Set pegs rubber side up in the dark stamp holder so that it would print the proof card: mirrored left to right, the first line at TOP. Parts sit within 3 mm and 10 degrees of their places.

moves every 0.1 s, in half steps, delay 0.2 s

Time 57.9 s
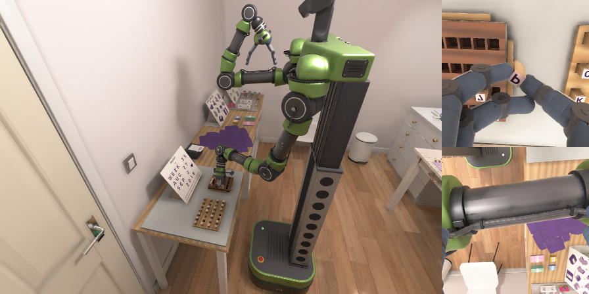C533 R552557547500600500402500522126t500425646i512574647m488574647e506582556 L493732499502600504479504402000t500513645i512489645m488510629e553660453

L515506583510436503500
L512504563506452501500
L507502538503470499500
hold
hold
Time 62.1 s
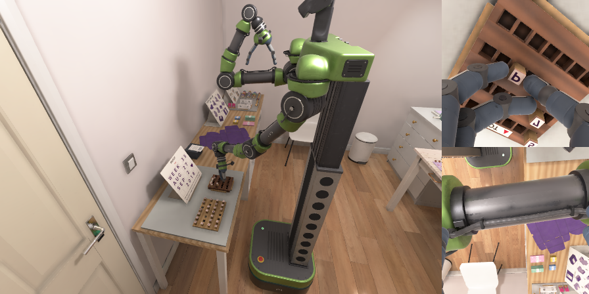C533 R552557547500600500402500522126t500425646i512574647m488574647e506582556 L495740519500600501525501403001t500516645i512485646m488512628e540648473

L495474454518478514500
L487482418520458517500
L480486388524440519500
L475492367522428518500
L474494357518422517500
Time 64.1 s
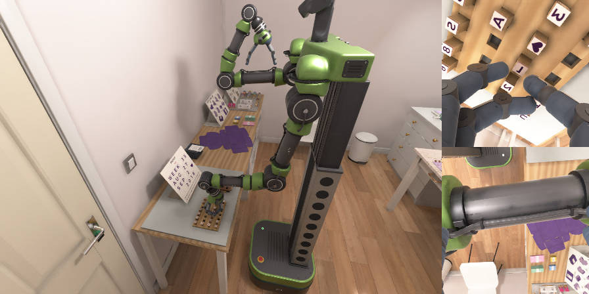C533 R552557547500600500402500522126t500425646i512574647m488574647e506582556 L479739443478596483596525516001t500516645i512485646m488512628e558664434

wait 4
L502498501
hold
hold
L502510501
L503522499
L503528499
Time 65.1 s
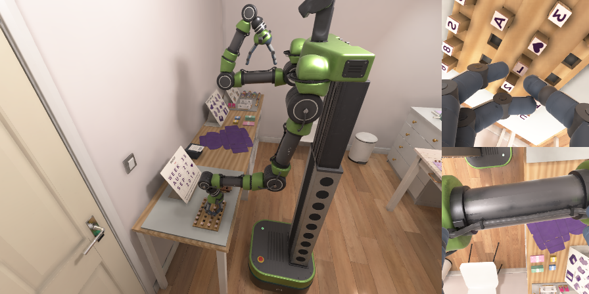C533 R552557547500600500402500522126t500425646i512574647m488574647e506582556 L479739443478596483595525516001t500516645i512485646m488512628e558664434

L503524499
L500516500
hold
hold
hold
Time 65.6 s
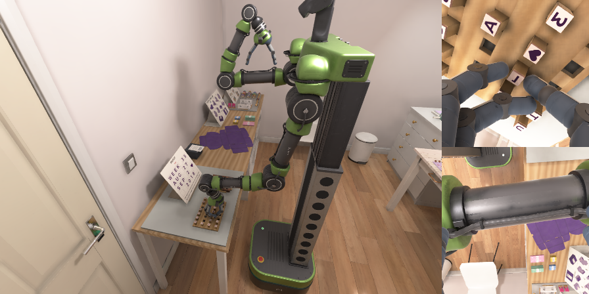C533 R552557547500600500402500522126t500425646i512574647m488574647e506582556 L479743443478596483595525516001t500516645i512485646m488512628e557664434

L503498499
hold
Lt500496501i500504500
Lt500493499i500507497
Lt500492498i500507497
Lt500491497i500507497
Lt500490496i500507497
hold
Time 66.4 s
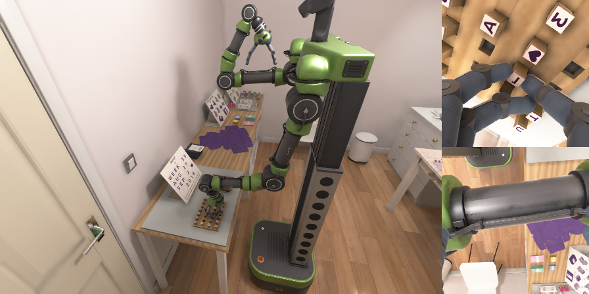C533 R552557547500600500402500522126t500425646i512574647m488574647e506582556 L479743443478596483595525516000t500513645i512489645m488511629e557664434

hold
hold
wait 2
L500492500
L500484500
L500472500
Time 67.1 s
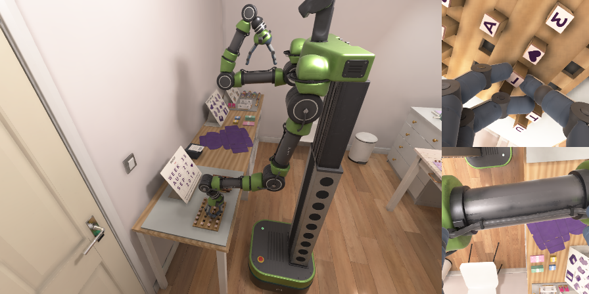C533 R552557547500600500402500522126t500425646i512574647m488574647e506582556 L479743443478596483595525516000t500512645i512489645m488510629e557664434

L503462499
L504456500500500504500
L506456501501502507500
L513462514502510510500
L518470530502522510500
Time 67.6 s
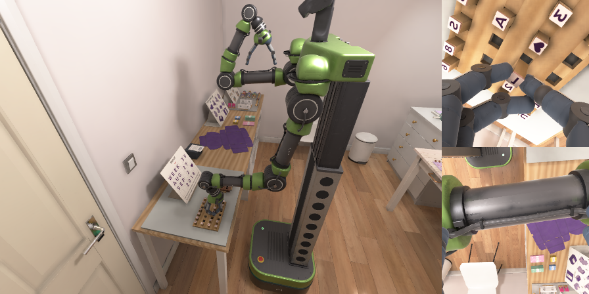C533 R552557547500600500402500522126t500425646i512574647m488574647e506582556 L479736443475595483595527516000t500512645i512489645m488510629e560664434

L530478559500542509500
L538484586498560508500
L544490605498574504500
L547494613497578501500
L546496615498580499500
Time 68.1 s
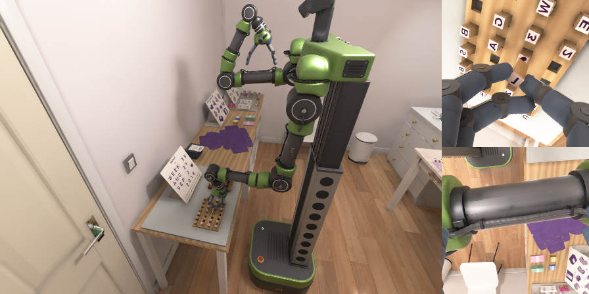C533 R552557547500600500402500522126t500425646i512574647m488574647e506582556 L484732457466594493593532483000t500512645i512489645m488510629e567665433

L546498615498580499500
L545498616496582498500
L544500618496582495500
L544500618495582493500
L543502620493580492500
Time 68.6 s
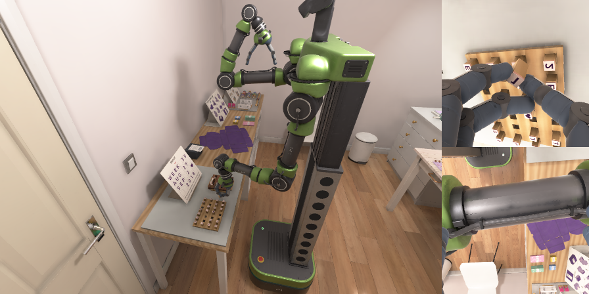C533 R552557547500600500402500522126t500425646i512574647m488574647e506582556 L492732479467594507574530440000t500512645i512489645m488510629e567665435

L545506621495580493500
L545508616496578495500
L539508598499566497500
L531506573500550500500
L520504543500530500500
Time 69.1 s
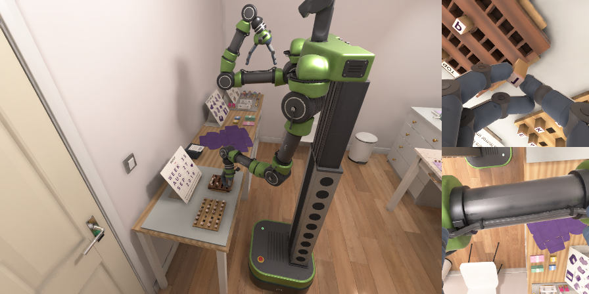C533 R552557547500600500402500522126t500425646i512574647m488574647e506582556 L500733502478596518534525409000t500512645i512489645m488510629e563664443

L511502522502516501500
L503500506
hold
hold
hold
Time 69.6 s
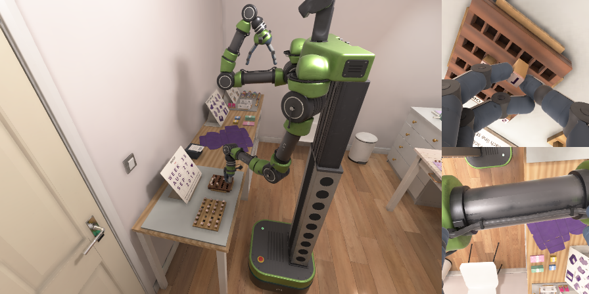C533 R552557547500600500402500522126t500425646i512574647m488574647e506582556 L502734508481596521522525406000t500512645i512489645m488510629e562663445

hold
L501506498494498499500
L501512498489496499500
L501518498
L502520501494498499500
L503520499
L503516499498500499500
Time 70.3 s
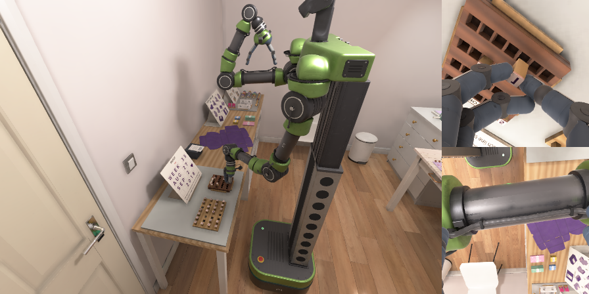C533 R552557547500600500402500522126t500425646i512574647m488574647e506582556 L502736508481597517523521405000t500512645i512489645m488510629e560663448

L501514498
L501512498
L501512498
L501512498
hold
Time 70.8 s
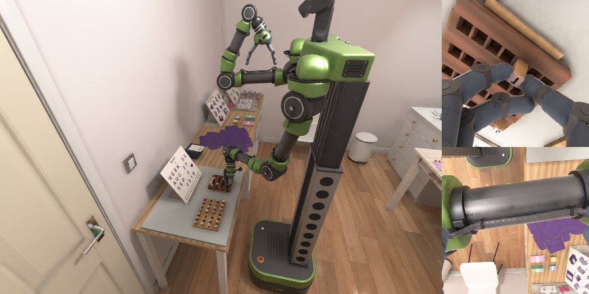C533 R552557547500600500402500522126t500425646i512574647m488574647e506582556 L502739508482597516523520405000t500512645i512489645m488510629e560663449

hold
hold
hold
Lt500503500i500497500
Lt500505500
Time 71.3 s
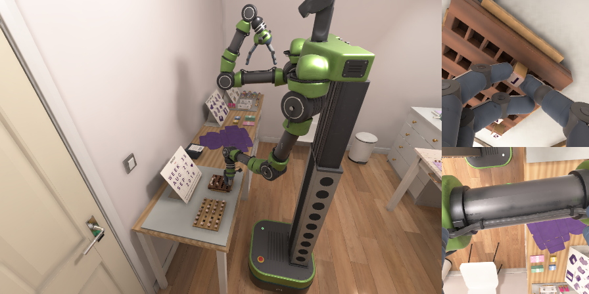C533 R552557547500600500402500522126t500425646i512574647m488574647e506582556 L502741508482597516523520405000t500512645i512489645m488510629e560662449

Lt500505500i500497499
Lt500501500i500497500
Lt500499500i500498501
Li500500501
Li500501501
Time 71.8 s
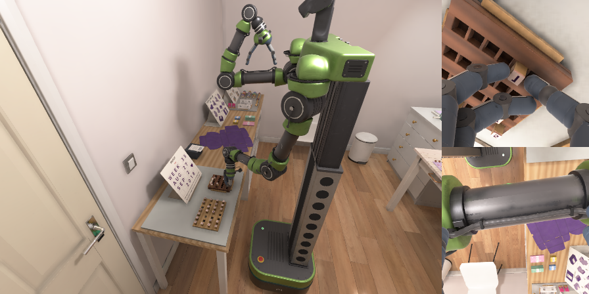C533 R552557547500600500402500522126t500425646i512574647m488574647e506582556 L502741508482597516523520405001t500517645i512485645m488512628e560662449

Li500501501
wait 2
L503492499
L503484499
L503474499
L501468498500502500500
L497470489498510499500
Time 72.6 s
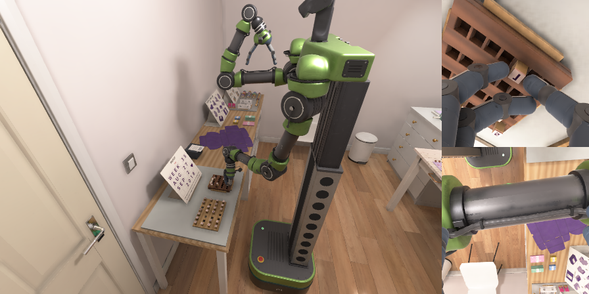C533 R552557547500600500402500522126t500425646i512574647m488574647e506582556 L502739508482597516523520405001t500516645i512486646m488512628e560663449

L491476479499522497500
L483482464497540496500
L474488450494556494500
L470492441492568494500
L468494436492574494500
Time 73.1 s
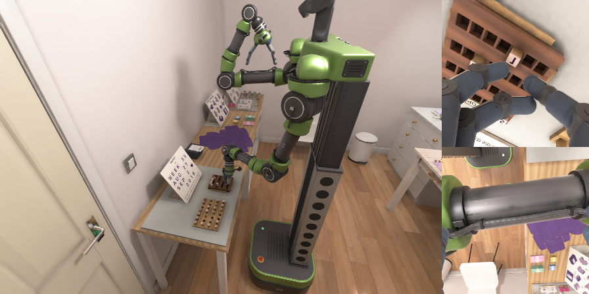C533 R552557547500600500402500522126t500425646i512574647m488574647e506582556 L500734504487598518507519402001t500516645i512486646m488512628e561663446

L469498434491576495500
L469498434490576497500
L469498434490576497500
L469498434489576499500
L469498434489576499500
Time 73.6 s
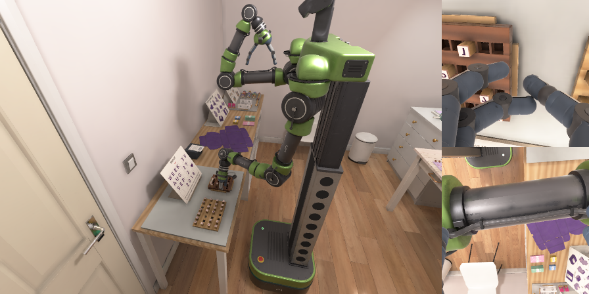C533 R552557547500600500402500522126t500425646i512574647m488574647e506582556 L494734491500599516459514410001t500516645i512486646m488512628e564664440

L471500435488576501500
L471504435488576501500
L474510434489576503500
L474516434489576503500
L476522435490574506500
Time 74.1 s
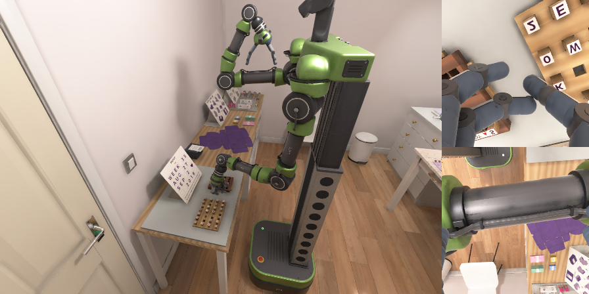C533 R552557547500600500402500522126t500425646i512574647m488574647e506582556 L488735478507600507419510442001t500516645i512486646m488512628e568665435

L479520446493562505500
L484518458494548506500
L491512475495530504500
hold
hold
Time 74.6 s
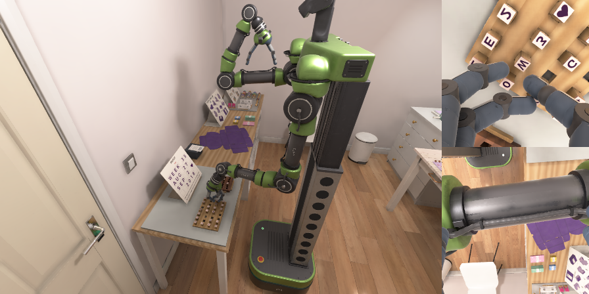C533 R552557547500600500402500522126t500425646i512574647m488574647e506582556 L484739468505600499402505479001t500516645i512486646m488512628e572665431

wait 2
L503498499
hold
L503504499
L503516499
L503524499
L503526499
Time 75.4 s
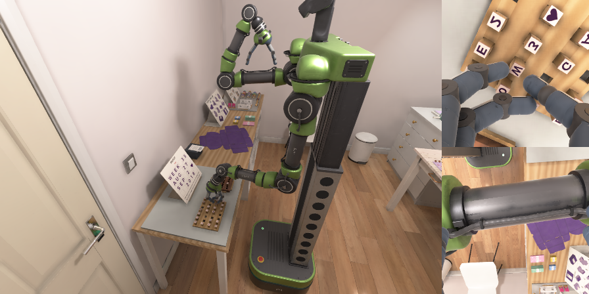C533 R552557547500600500402500522126t500425646i512574647m488574647e506582556 L484739468505600498402504480001t500516645i512486646m488512628e573665431

L503520499
hold
hold
L500500500
hold
